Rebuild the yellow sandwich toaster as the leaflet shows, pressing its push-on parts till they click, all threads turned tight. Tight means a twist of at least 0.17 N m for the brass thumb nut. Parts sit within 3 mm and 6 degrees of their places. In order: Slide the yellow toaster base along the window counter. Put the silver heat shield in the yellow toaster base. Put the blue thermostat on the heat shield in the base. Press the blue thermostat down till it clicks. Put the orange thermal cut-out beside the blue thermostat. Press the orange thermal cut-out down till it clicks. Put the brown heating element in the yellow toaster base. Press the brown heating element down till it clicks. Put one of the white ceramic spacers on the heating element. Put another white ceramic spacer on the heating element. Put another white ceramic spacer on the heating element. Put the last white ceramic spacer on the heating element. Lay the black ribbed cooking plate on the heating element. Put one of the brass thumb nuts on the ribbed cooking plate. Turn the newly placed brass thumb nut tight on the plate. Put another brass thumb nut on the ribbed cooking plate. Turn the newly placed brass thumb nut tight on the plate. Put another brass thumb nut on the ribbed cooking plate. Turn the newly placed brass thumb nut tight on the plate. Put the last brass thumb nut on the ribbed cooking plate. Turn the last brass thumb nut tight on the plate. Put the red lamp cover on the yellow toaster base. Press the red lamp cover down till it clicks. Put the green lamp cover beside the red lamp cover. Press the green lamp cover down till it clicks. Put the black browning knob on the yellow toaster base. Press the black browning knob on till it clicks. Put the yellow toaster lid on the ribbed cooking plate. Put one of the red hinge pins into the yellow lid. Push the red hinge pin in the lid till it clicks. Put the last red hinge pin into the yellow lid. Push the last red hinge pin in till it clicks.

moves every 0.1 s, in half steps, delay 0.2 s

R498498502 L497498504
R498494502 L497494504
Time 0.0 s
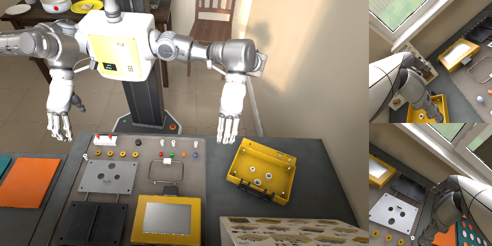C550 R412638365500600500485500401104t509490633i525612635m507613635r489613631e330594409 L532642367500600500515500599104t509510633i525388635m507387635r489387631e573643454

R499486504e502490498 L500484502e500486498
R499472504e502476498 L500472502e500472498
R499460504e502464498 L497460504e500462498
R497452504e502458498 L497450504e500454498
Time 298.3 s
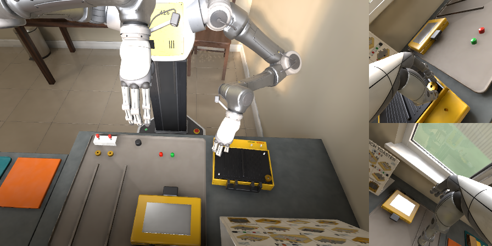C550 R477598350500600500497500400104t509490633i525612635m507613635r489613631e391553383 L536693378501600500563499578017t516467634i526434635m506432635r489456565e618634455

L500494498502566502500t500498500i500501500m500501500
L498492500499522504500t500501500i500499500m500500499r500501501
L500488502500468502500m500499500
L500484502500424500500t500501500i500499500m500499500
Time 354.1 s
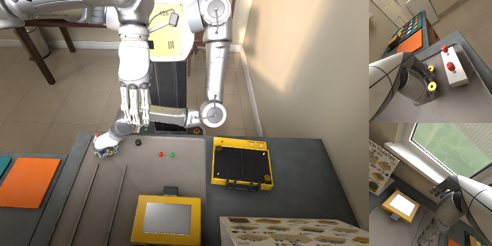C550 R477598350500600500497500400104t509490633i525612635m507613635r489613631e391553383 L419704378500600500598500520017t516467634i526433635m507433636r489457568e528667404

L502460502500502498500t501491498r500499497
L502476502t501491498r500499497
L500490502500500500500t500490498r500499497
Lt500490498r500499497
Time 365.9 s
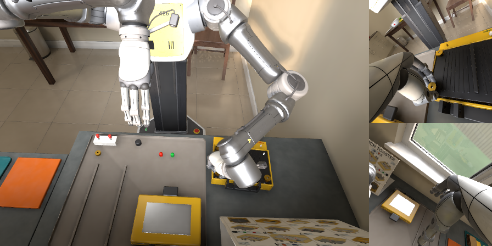C550 R477599349500600500497500400104t509490633i525612635m507613635r489613631e391553383 L533692351499600500545500411019t515468635i525433635m506433635r489455564e588628398

L500488502500388500500i500498500m500498500e568496569
L500494502500384502500t500502500i500497500m500497500
L500498502500384502500m500497500r500501504
L500498502498384502500t500502500i500498500m500498500r500501505
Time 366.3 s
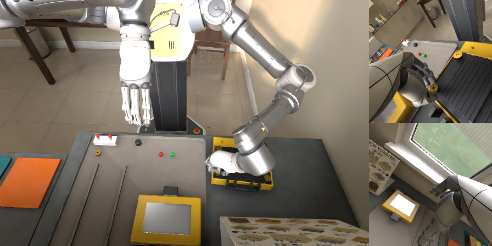C550 R477598350500600500497500400104t509490633i525612635m507613635r489613631e391553383 L533689351501600500590499456021t516468634i525430635m507431635r489455564e598627407

L500498502498386502500r500501505
L497496504498388502500t500501500r500501504e525532573
L495498505498390502500
L493498503496388501500e475602559
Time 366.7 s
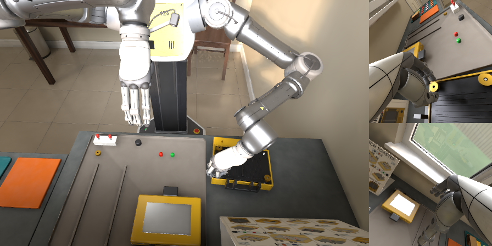C550 R477598350500600500497500400104t509490633i525612635m507613635r489613631e391553383 L534690351501600501593498538026t515470634i525428635m507428635r489456569e610627424

L494502501496384499500
L498506502496388499500i500501500
L498508502496428499500t501496500i500504500m500504500
L496508501
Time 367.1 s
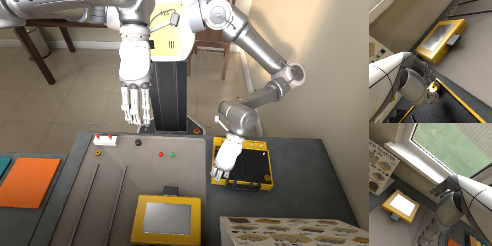C550 R477598350500600500497500400104t509490633i525612635m507613635r489613631e391553383 L533690351500600501534499594026t515470634i525428635m507428635r489457571e606646436

L498506502i500505500m500504500
L500502502500498500500t500502500i500505500m500504500
Li500499500m500504500
Lm500504500
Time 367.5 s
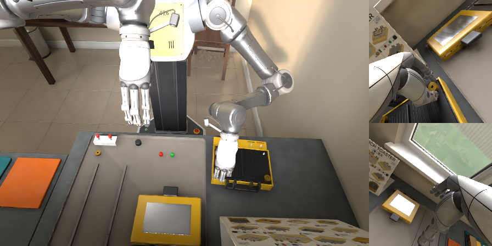C550 R477598350500600500497500400104t509490633i525612635m507613635r489613631e391553383 L533692351500600500514500599019t516468634i526432636m506433635r489457571e599656438

Lt500498500i500503499m501500500
L497498504t500494499i499506499m500501499r500500498
Lt500494499r500500497
L497498504500506500500t500496499r500500497
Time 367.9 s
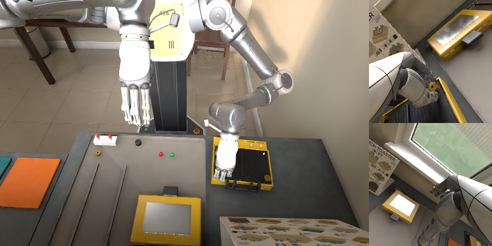C550 R477598350500600500497500400104t509490633i525612635m507613635r489613631e391553383 L533692351500600500513500599019t515469634i526432635m507434635r489457571e599656438

L497498504500542498500t500497499m500502499r500500497
L497500504500586498500t500497499r500500497
L498500502500610500500t500497500r500499497
L500498502502614502500t500497500
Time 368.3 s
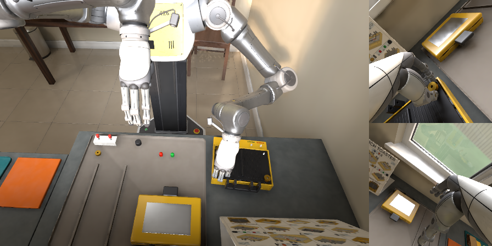C550 R477598350500600500497500400104t509490633i525612635m507613635r489613631e391553383 L533692351502600500543499590017t516467633i525433636m506434635r489457566e605647437

L502496502502610502500t500497499r500499498e520398434
L502496502502606502500t500496499m500501500r500499499
L500496502502608502500t499497499m500502500
L500496502502612502500t499497499m500501500
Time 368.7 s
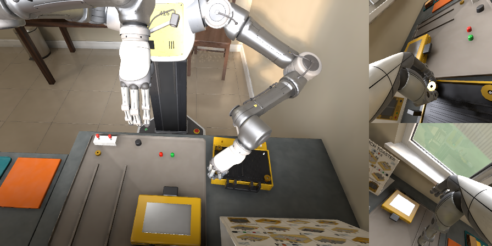C550 R477599350500600500497500400104t509490633i525612635m507613635r489613631e391553383 L533692351502600500595499530017t516467634i525433636m506434635r489455564e610626424

L498496502502614502500t499497500m500502500
L498496502502616500500t499497499
L497496504502616498500t499497499i500504499
L497496504502614498500t499497499
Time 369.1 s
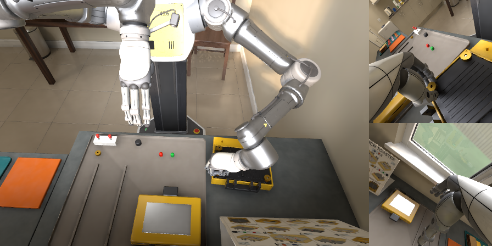C550 R477598350500600500497500400104t509490633i525612635m507613635r489613631e391553383 L533692351499600499592500460018t516467634i525433636m506434635r489455564e603625412

L500494502502582498500t500498500i500501500m500501500
L500490502500536498500t500499500i500499500m500499500
L500486502500476498500t500499500i499498500
L500482502500422498500t500501500m500499500e545492539
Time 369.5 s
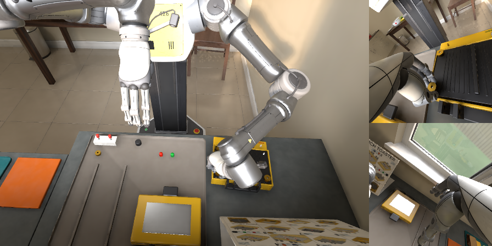C550 R477599349500600500497500400104t509490633i525612635m507613635r489613631e391553383 L533692351499600500546501411018t515468634i526434636m506434636r489455564e589626398

L500488502500392500500i500498500m500498500e565492563
L500492502500384500500t500502500i500498500m500497500
L500496502500384500500t500502500i500496500m500495500r500501502
L500498502498384502500r500501504
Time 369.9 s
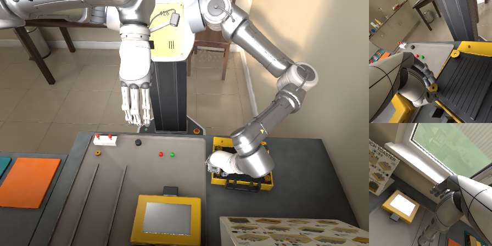C550 R477598350500600500497500400104t509490633i525612635m507613635r489613631e391553383 L533690351501600500587500450021t515469634i525431636m506432636r489455564e597624405

L500498502498386502500r500501505
L495496503498390502500r500501505e526554585
L493496503496388501500m501500500e499608589
L497498504496386501500r500500502e472626577
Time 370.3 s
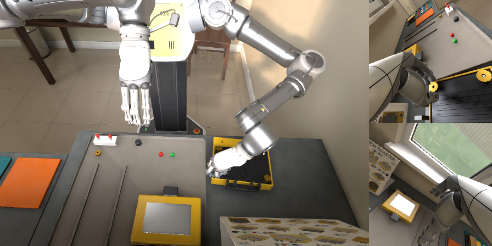C550 R477598350500600500497500400104t509490633i525612635m507613635r489613631e391553383 L533690351502600501591498540027t515471634i525428636m506428636r489456569e611627426

L498500502496384501500
L498506502496384499500i500501500m500501500
L496508501496412499500t501496500i500505500m500504500
L496508501t501495500i500506500m500506500
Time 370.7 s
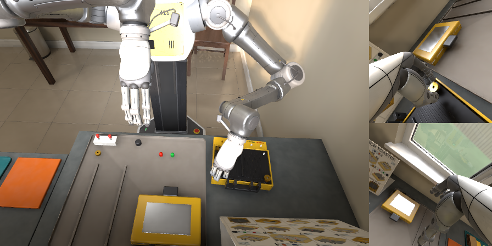C550 R477598350500600500497500400104t509490633i525612635m507613635r489613631e391553383 L533690351500600501531499595027t515471634i525428636m507428636r489456571e602653438

L498506502498490498500i500506500m500506500
Lt500499500i500501499m500506499
Lt500498499i500503499m500501499
L500500502500500500500t500494498i500505498m500502498r500500498
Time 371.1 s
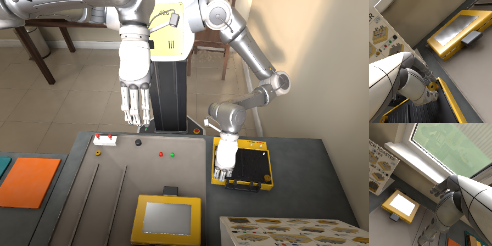C550 R477598350500600500497500400104t509490633i525612635m507613635r489613631e391553383 L533692351500600500513500599019t516468634i526432636m507433636r489456571e597658439

L498500502500528500500t500494499r500500497
L498500502500574500500t500495499i499504499r500500497
L500498502500606500500t500495499r500500497
L500498502502614502500t500495499m500502500r500500497
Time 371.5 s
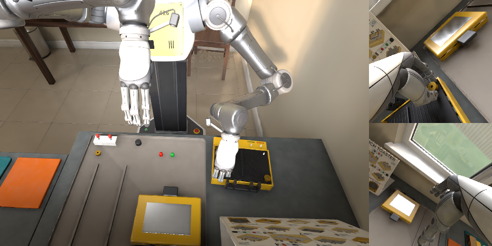C550 R477598350500600500497500400104t509490633i525612635m507613635r489613631e391553383 L533692351501600500528500596017t516467634i526433635m507434635r489456569e599657439

L500498502502612502500r500500497e530392434
L500496502500612502500
L500496502500612502500t500496499r500499498
L498496502502614502500
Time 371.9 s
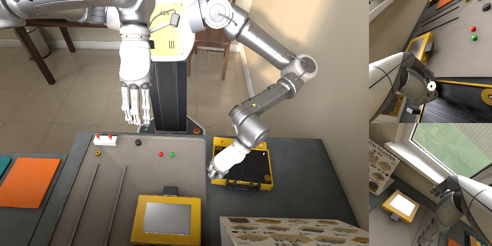C550 R477599350500600500497500400104t509490633i525612635m507613635r489613631e391553383 L533692351501600500590499544017t516466634i526433635m507433635r489456565e610633430

L498496502502614502500
L498498502502616500500
L497498504502616498500
L497496504502616498500
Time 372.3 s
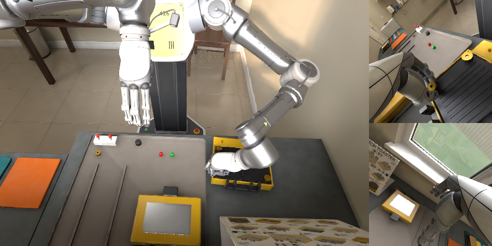C550 R477598350500600500497500400104t509490633i525612635m507613635r489613631e391553383 L533692351499600499588500453017t516466634i526433635m507433635r489455564e599627409

L498494502502590498500t500498500i500502500m500501500
L498492502502546498500t500499500i500499500m500499500
L499488504500488498500t500500499
L499484504500430498500t500500499i500499500m500499500
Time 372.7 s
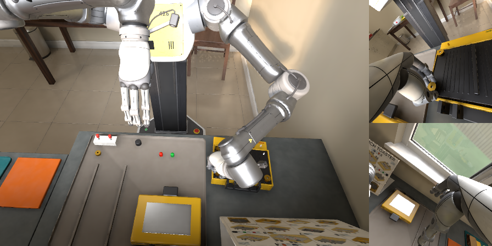C550 R477599349500600500497500400104t509490633i525612635m507613635r489613631e391553383 L533692351499600500545501411019t516468634i526433636m507433636r489455564e588627397

L499486504500396498500t500501500i500499500m500499500
L500492502500384500500i500498500m500498500e569496575
L500496500498382502500t500502500i500496500m500496500r500500501
L500496500498384502500r500501503
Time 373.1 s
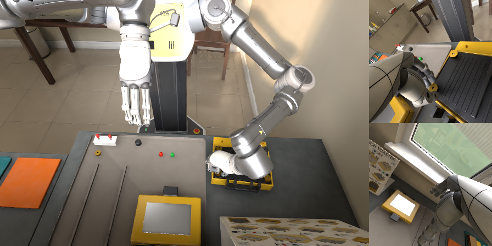C550 R477598350500600500497500400104t509490633i525612635m507613635r489613631e391553383 L533690351501600500584499446021t515469634i526432636m507432635r489455564e596627405

L498498502498386502500t500501500
L495496503498388502500r500501504e530538581
L495496505498390502500r500500504e508576580
L497498504496388501500t500501500r500500504
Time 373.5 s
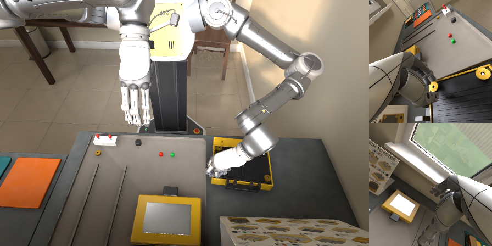C550 R477598350500600500497500400104t509490633i525612635m507613635r489613631e391553383 L533690351502600501596498528026t515470634i526428636m507428635r489456566e609625422

L496500501496384501500
L496504501496384501500e430626534
L496506501496404499500t500497500i500504500m500504500r500500501
L498508502496450499500t501496500i500506500m500505500
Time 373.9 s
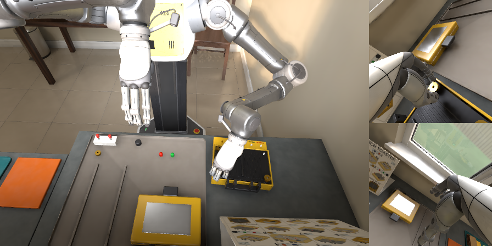C550 R477598350500600500497500400104t509490633i525612635m507613635r489613631e391553383 L533691351500600501535499594027t515471634i526428636m507428636r489456571e603651438

L498506502t501496500i500506500m500505500
Lt501496501m500506500
L498500502500500498500t500501500i500501499m500506499
Lt500499499i499504499m500501499
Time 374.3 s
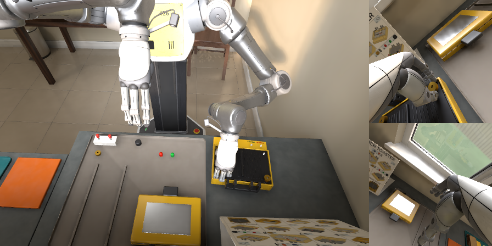C550 R477598350500600500497500400104t509490633i525612635m507613635r489613631e391553383 L533692351500600500513500599019t516468634i526432636m507433636r489456571e598658439

Lt500495498i499505498m500502498r500500497
Li499505499m500501499
Lt500495499i499504499r500500497
L499498504500520500500t500495499r500500497
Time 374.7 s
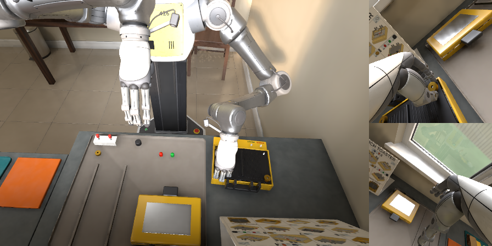C550 R477598350500600500497500400104t509490633i525612635m507613635r489613631e391553383 L533692351500600500513500599018t516467634i526433635m507434635r489456569e597658439

L497498504500564500500t500495499m500502499r500500497
L498498502500600500500t500496499r500500497
L500498502500612502500t500496499r500499498
L500498502502614502500e536382437
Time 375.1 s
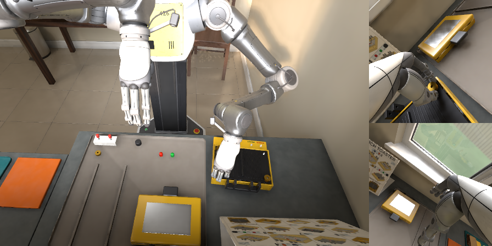C550 R477598350500600500497500400104t509490633i525612635m507613635r489613631e391553383 L533692351501600500543500590017t516467634i526433636m507434635r489456566e602652438

L502498502502612502500
L500498502502610502500
L500498502502612502500
L499498504502614502500
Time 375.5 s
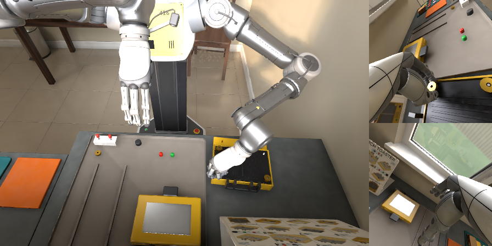C550 R477598350500600500497500400104t509490633i525612635m507613635r489613631e391553383 L533692351501600499598499519017t516467634i526433636m507434635r489455564e609627422

L497496504502616500500
L497496504502616498500
L497498504502614498500
L498496502500596498500t500497500i500502500m500501500r500500499
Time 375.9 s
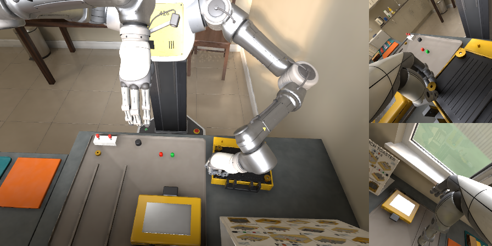C550 R477599349500600500497500400104t509490633i525612635m507613635r489613631e391553383 L533693351499600499579500439017t516467634i526433636m507434635r489455564e596627405

L500492502500554498500t500499500i500499500m500500501r500500499
L500488502500500498500t500500499m500499500r500500501
L500486502500440498500t500500499i500499500r500500501
L500486502500402500500t500501500i500499500m500499499
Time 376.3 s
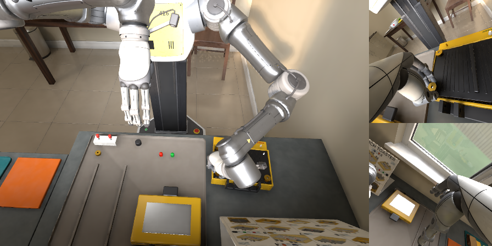C550 R477598350500600500497500400104t509490633i525612635m507613635r489613631e391553383 L533692351499600500546500411019t515468634i526432636m507433636r489455564e588627398

L500490502500386500500t500501500i500498500m500498500e570496573
L500496502500384500500t500503500i500497500m500497500
L500498502498382502500t500501500
L500498502498384502500
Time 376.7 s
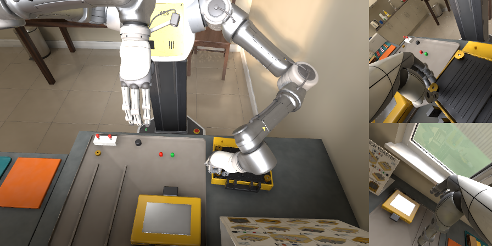C550 R477598350500600500497500400104t509490633i525612635m507613635r489613631e391553383 L533690351501600500592499461022t515469634i526431636m507431635r489455565e599626408

L497496504498388502500i500498500m500498500r500501503e539520579
L495496503498390502500i500499500r500501505e514564579
L495496503496388501500t500501500r500501505
L495498503496386501500e463616559
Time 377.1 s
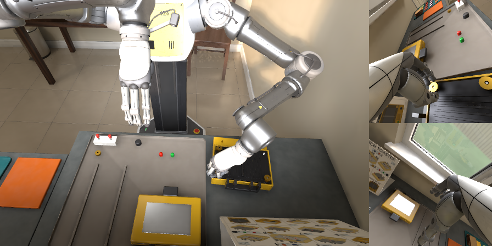C550 R477598350500600500497500400104t509490633i525612635m507613635r489613631e391553383 L533690351502600501590498543025t515470634i526428636m507429635r489456566e610626425

L496504501496386501500r500500502
L498508502496398499500t500498500i500504499m500502500
L496508501496440497500t501496501i500507500m500505500
L496506501i500506500
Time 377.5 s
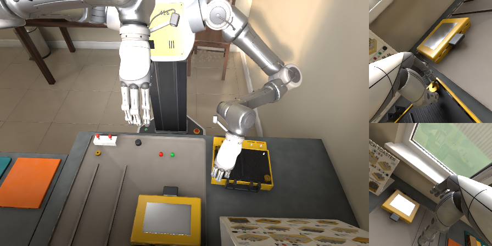C550 R477598350500600500497500400104t509490633i525612635m507613635r489613631e391553383 L533691351500600501522499598026t515471634i526429636m507429635r489457571e601654438

L498504502t501496500i499500500m500505500
Lt500499500m500505500
Lt500498499i500503499m500500499
L498498502500512500500t500494499i500507499m500502499r500500499
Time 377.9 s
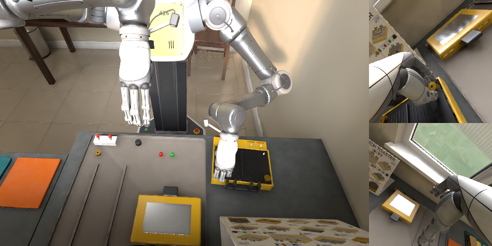C550 R477598350500600500497500400104t509490633i525612635m507613635r489613631e391553383 L533692351500600500513500599019t516467635i526431636m507433636r489457571e598657439

L498498502500556500500t500495499i500506499m500501499r500500497
L498498502500596500500t500495499
L500498502500612502500t500495499m500502499r500500497
L502498502502612502500t500494498r500499497
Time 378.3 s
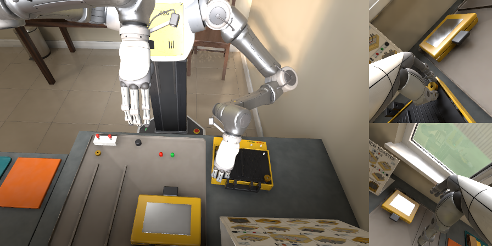C550 R477598350500600500497500400104t509490633i525612635m507613635r489613631e391553383 L533692351501600500549499587018t516467635i526433636m507433635r489457569e606646437

L502500500502610502500t500494498e511406427
L500498500502610502500t500494498r500499498
L500498502502612502500t500494499r500499498
L498498502502614502500t500494499
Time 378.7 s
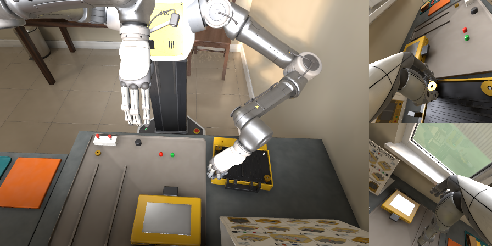C550 R477598350500600500497500400104t509490633i525612635m507613635r489613631e391553383 L533693351501600500594499533017t516467634i526433636m507434635r489456566e611629427

L498498502502616500500
L497498504502616500500
L497498504500616498500
L497496504500606498500t500497499i499503499
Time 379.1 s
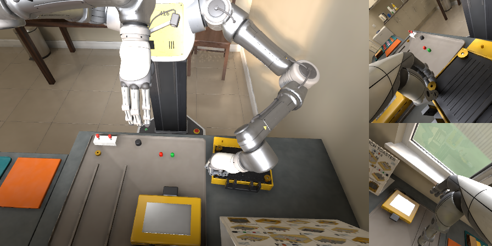C550 R477598350500600500497500400104t509490633i525612635m507613635r489613631e391553383 L533693351499600499582500443017t516466634i526433636m507433635r489455564e597626406

L497494504502566498500t500499500i500501500m500501500
L498490502502514498500t500499500i500499500m500499500
L500486502500452498500t500500499i500499500
L499484504500406498500t500500499i500498500m500498500e555496551
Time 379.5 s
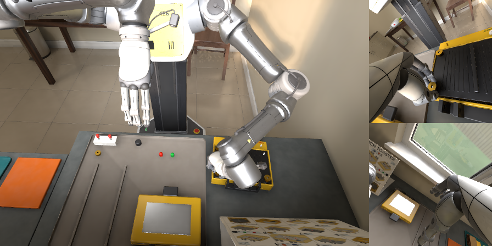C550 R477599349500600500497500400104t509490633i525612635m507613635r489613631e391553383 L533692351499600500547501412019t516468635i526432636m507433635r489455564e589626398

L499488504500388500500t500501500e568494569
L500494502500384500500t499503500i500496500m500496500
L500498502498384500500r500501502
L500498502498384502500r500501505
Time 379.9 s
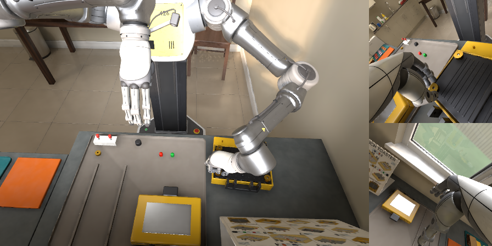C550 R477598350500600500497500400104t509490633i525612635m507613635r489613631e391553383 L533690351501600500591499458021t515468634i526430636m507431635r489455564e599625407

L498498502498388502500r500501505e540520581
L495498503498390502500r500501504e518558580
L495498503496388501500
L495498503496386501500r500500502e472610563
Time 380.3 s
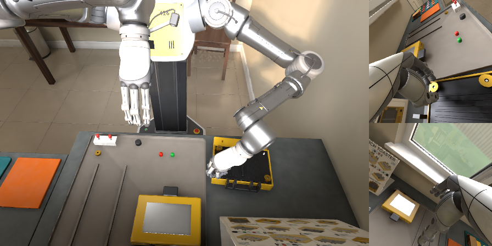C550 R477598350500600500497500400104t509490633i525612635m507613635r489613631e391553383 L534690351502600501592498539027t515471634i526427636m507428635r489456569e610626424

L495502503496386501500r500500501
L498506502496392499500t500499500i499504499m500502500r500500501
L498508500496430499500t501496500i499507499m500505500
L496508501i500506500
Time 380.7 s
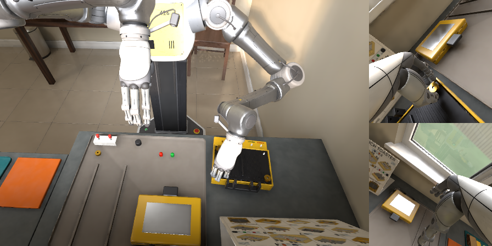C550 R477598350500600500497500400104t509490633i525612635m507613635r489613631e391553383 L533691351500600501533499594027t515471634i526427636m507428635r489456571e606646437

L498506502t501496500i500504500m500505500
L500502502500500498500t500501500i500499500m500505500
Lm500505500
Lt500497499i499503499m500501499
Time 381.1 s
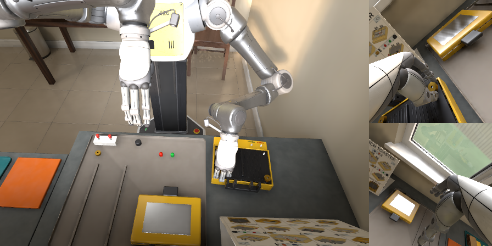C550 R477598350500600500497500400104t509490633i525612635m507613635r489613631e391553383 L533692351500600500513500599019t515468634i526433636m507434636r489457571e599656438

Lt500494499i500505499m500501498r500500497
L497498504t500495499
Lr500500497
Lt500497499r500499497
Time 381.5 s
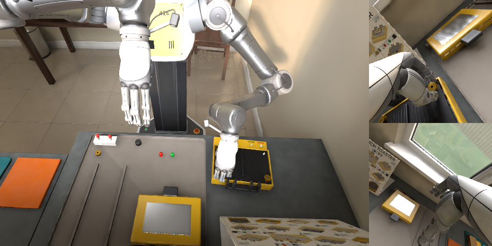C550 R477598350500600500497500400104t509490633i525612635m507613635r489613631e391553383 L533693351500600500513500599018t516468634i526433635m507435635r489457570e599656438

L498498502500524500500
L498498502500570500500m500502500r500499498
L497498504500602500500
L499498504500614502500t500495499r500500499
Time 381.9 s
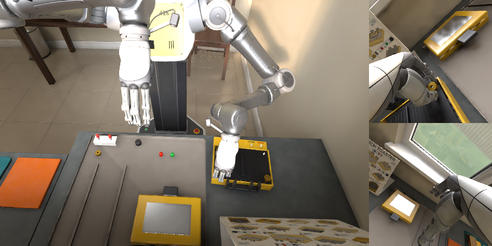C550 R477598350500600500497500400104t509490633i525612635m507613635r489613631e391553383 L533693351500600500527500596018t516468634i526433635m507435635r489456566e600655438

L500498502502612502500t500495499r500500499e530386436
L502498500502606500500r500500498
L500498500502606500500t500495499
L500498502502610502500t500495499i499503499
